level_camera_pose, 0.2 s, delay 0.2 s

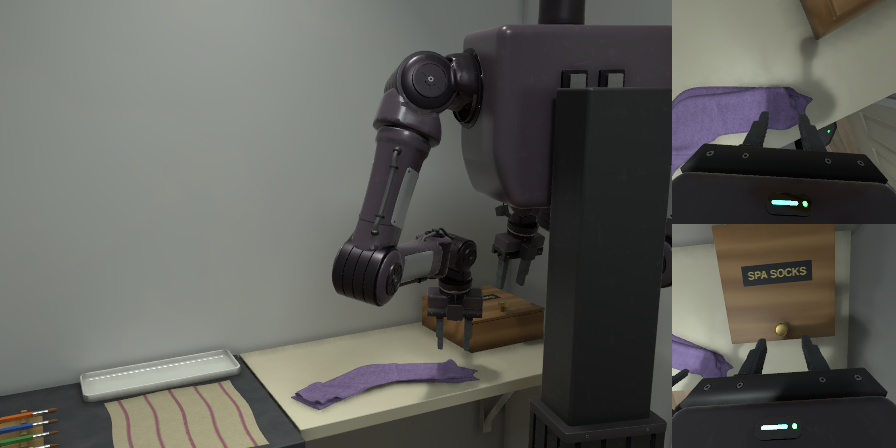R 405 444 1496, -10 97 22, 91 -1 42, 50. L 243 528 1325, 3 99 16, 99 0 -15, 43. Base. Camera 601, 0 20 98, 100 1 0
R601611624490597522591499542050 L561632581503599516599500485043 B500500500

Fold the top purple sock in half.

R602611624490597522591500542050 L562632582503599516599500485043 B500499500
